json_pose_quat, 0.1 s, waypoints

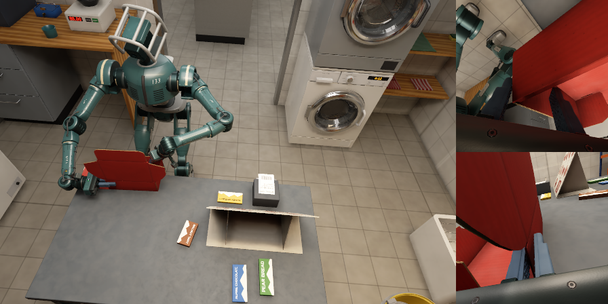R 572 -85 58, -13 99 -5, 99 13 1, 8. L 422 89 62, -23 -44 -87, 65 -73 20, 52. Base. Camera 1287 453 1194, -64 0 -76, -6 100 4
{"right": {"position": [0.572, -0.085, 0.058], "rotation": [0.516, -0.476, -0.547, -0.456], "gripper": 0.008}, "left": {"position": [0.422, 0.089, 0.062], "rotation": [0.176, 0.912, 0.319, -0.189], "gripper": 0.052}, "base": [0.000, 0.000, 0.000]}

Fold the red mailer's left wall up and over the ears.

{"right": {"position": [0.570, -0.083, 0.053], "rotation": [0.515, -0.479, -0.549, -0.451], "gripper": 0.004}, "left": {"position": [0.419, 0.095, 0.050], "rotation": [0.048, 0.966, 0.253, 0.010], "gripper": 0.051}, "base": [-0.001, 0.000, 0.000]}
